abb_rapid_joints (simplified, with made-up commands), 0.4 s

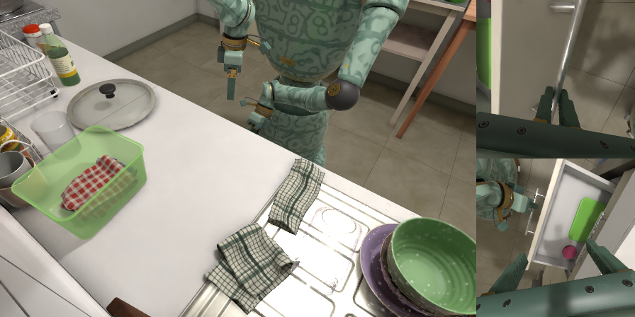R joints 122 15 -116 112 -109 76 -50, 460 -37 318, 10 0 -100, 84 54 8, 97. L joints 59 7 -117 91 34 -95 54, 380 -5 30, 55 -2 -83, -83 1 -55, 12. Torso joints 194. Base. Camera 1052 389 810, -55 -37 -75, -58 82 2
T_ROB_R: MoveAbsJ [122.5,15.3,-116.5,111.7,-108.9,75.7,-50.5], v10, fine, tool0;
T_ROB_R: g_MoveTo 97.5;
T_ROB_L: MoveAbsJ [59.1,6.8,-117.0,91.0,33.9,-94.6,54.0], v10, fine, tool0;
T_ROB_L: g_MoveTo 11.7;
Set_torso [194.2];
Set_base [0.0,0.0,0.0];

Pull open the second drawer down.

T_ROB_R: MoveAbsJ [120.0,11.0,-117.3,110.0,-112.4,74.4,-46.6], v80, fine, tool0;
T_ROB_R: g_MoveTo 104.9;
T_ROB_L: MoveAbsJ [53.7,7.9,-117.4,97.8,37.8,-102.1,57.5], v200, fine, tool0;
T_ROB_L: g_MoveTo 6.7;
Set_torso [195.1];
Set_base [-0.1,0.0,0.0];
